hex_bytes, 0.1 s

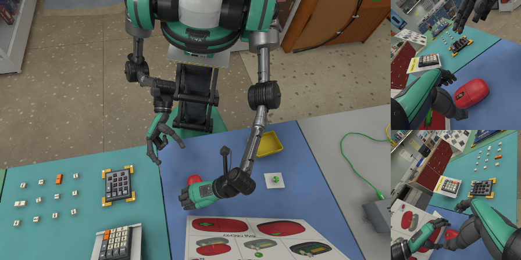R -63 662 272, 57 34 -75, -81 37 -45, 81, tips 15 -1 124, 24 95 126, 6 95 125, -10 40 66, -22 39 60. L 34 770 165, -3 100 5, 99 2 16, 81, tips 15 1 125, 21 -95 125, 4 -95 125, -12 -96 122, -28 -96 106. Base. Camera 1670, 3 88 48, 100 -3 0

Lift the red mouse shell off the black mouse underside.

74C7AE9006E57947B727380080080080080080080080080080080080080080080080080080080080080027C800800800800800800800800800800800800800800800800800800
